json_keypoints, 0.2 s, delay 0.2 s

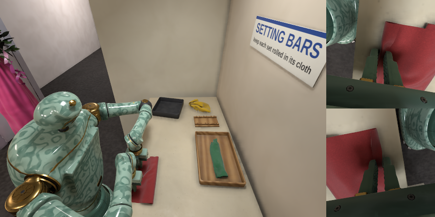R 368 -65 16, -2 0 -100, -100 5 2, 12. L 375 67 14, -2 0 -100, 100 -3 -2, 12. Base. Camera 582 -481 786, -8 82 -57, 100 5 -5
{"right": {"points": [369.7, -65.9, 136.1, 383.6, -66.2, 15.8, 351.9, -64.7, 16.4]}, "left": {"points": [377.6, 68.0, 134.3, 391.1, 67.0, 14.0, 359.4, 67.9, 14.7]}, "base": [0.0, 0.0, 0.000]}

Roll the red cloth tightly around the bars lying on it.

{"right": {"points": [371.5, -66.2, 136.6, 387.3, -66.3, 16.1, 349.6, -64.6, 17.1]}, "left": {"points": [378.4, 67.9, 133.8, 393.7, 67.2, 13.3, 356.1, 68.2, 14.4]}}
